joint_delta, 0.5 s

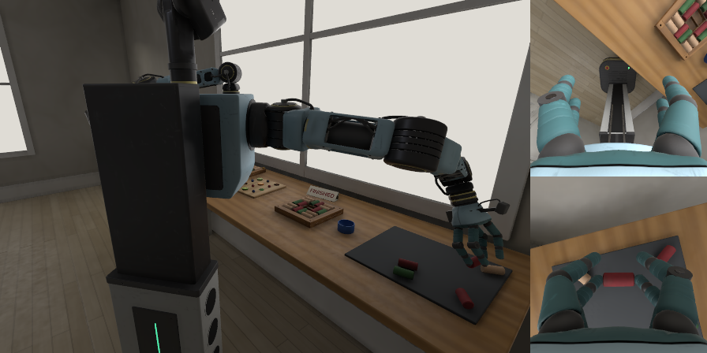R joints 95 115 -115 84 -118 82 29, 121 -735 888, -39 -30 -87, -60 80 -1, 46, tips 19 -31 131, 19 31 131, -19 31 131, -19 -31 131. L joints 105 17 -81 102 -73 100 -2, 369 -8 1122, 0 0 -100, 0 -100 0, 112, tips 19 66 131, 19 -66 131, -19 -66 131, -19 66 131. Torso joints 718. Base. Camera -580 -334 1283, 93 20 -29, 21 -98 0

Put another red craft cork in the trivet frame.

R539399481601597662831499t500500500i500499499m500497500r500501500 L500500500501500500501500 B500500500
